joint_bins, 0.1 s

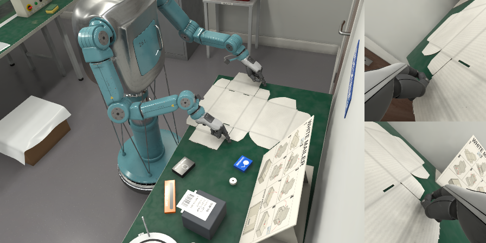R joints 20 17 -24 96 -1 -66 34, 531 -209 808, 9 -1 -100, 99 -11 9, 0, tips 34 79 93, 21 106 124, 5 40 64. L joints 28 18 -22 83 14 -57 14, 578 215 807, 9 -1 -100, -99 11 -9, 0, tips 33 -80 93, 21 -106 124, 5 -40 64. Torso joints 338. Base. Camera 907 -1127 1880, -36 62 -69, 91 41 -10

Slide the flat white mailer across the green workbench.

128 128 128 127 128 129 128 0 128 128 128 128 128 128 128 128 128 128 128 128 127 128 129 128 0 128 128 128 128 128 128 128 128 128 128 128 128 128
